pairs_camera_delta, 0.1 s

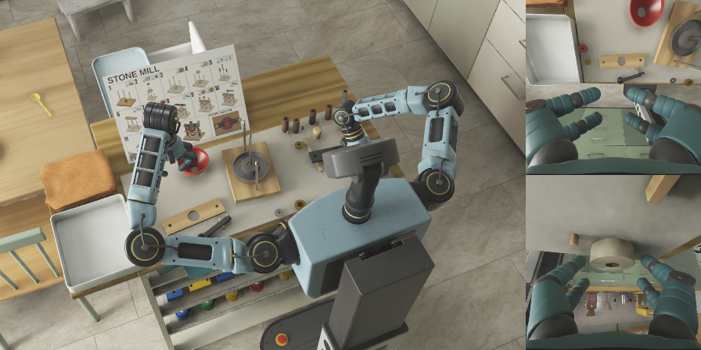R 342 0 1927, 41 86 31, 80 -50 33, 72, tips 19 -44 131, 19 44 131, -19 44 131, -19 -44 131. L -244 -16 1625, 0 55 84, 92 -32 21, 28, tips 19 23 110, 19 -22 109, -19 -22 109, -19 22 109. Base. Camera 1649, 1 -55 -83

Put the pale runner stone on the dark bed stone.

R: position x=+0 y=+0 z=+0 grip=-11 thumb thumb_x=+0 thumb_y=+8 thumb_z=+0 index index_x=+0 index_y=-8 index_z=+0 middle middle_x=+0 middle_y=-9 middle_z=+0 ring ring_x=+0 ring_y=+9 ring_z=+0 | L: position x=+0 y=+0 z=+0 grip=+1 thumb thumb_x=+0 thumb_y=+0 thumb_z=+0 index index_x=+0 index_y=+0 index_z=+0 middle middle_x=+0 middle_y=+1 middle_z=+0 ring ring_x=+0 ring_y=+0 ring_z=+0 | base forward=+0 left=+0 turn_left=+0.0
